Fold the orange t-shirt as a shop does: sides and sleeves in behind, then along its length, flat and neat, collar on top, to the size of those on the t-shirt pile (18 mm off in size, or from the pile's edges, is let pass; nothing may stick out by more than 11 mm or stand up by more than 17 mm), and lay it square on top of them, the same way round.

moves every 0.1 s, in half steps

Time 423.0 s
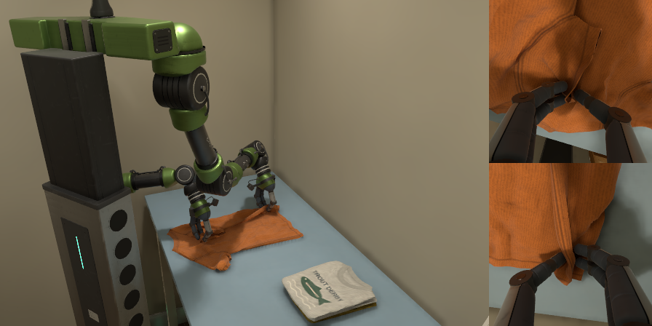C523 R516713637500600500438500579017t500482645i512517646m488517646e470649572 L455714586500600500564500424016t500517645i512484646m488484646e357657600

R504498491t500490502i500509501m500509501 L504500491t500511501i500490501m500490501
R504498491t500496500 L504500491t500505500
R505498489i500503500 L504500491t500503500
R505498489 L505500489498500499500
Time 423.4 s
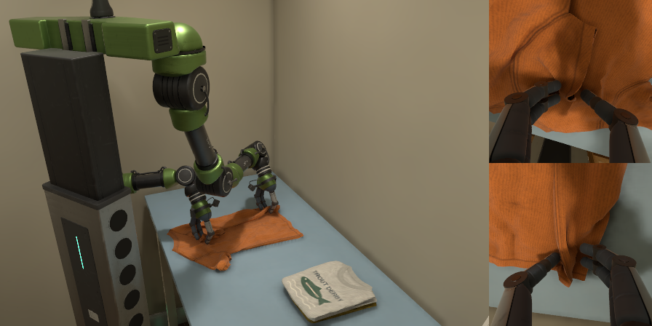C523 R517713636500600500438500579029t500476646i512522647m488523647e470650571 L456714585500600500564500424029t500524645i512477647m488477647e358657600

R506498487 L505498489
R508498488 L506498487
R509498485 L507500485
R508498482 L508500484
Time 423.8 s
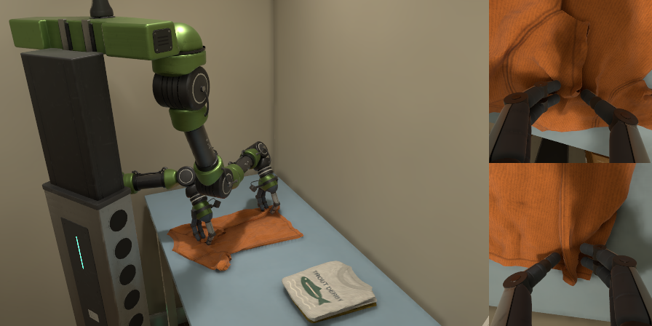C523 R518713633500600500438500579029t500476646i512523647m488523647e470650570 L457714583501600500564499424030t500524646i512477647m488477647e359657600

R509498480 L507500481
R509498480 L507500481
R508498484 L506500483
R504496486 L506500487
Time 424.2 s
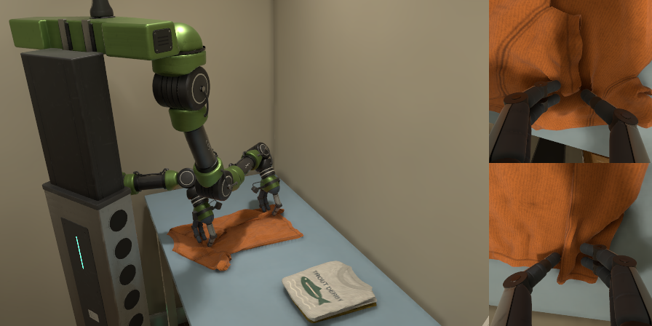C523 R520713630500600500438500579029t500476646i512523647m488523647e470651568 L458714580500600500564499424030t500524646i512477647m488477647e360657600

R502494490 L503496493
R503490495500498500500 L500492496
R503482497501494498500 L496484498
R504474500501492498500m500499500 L493476501
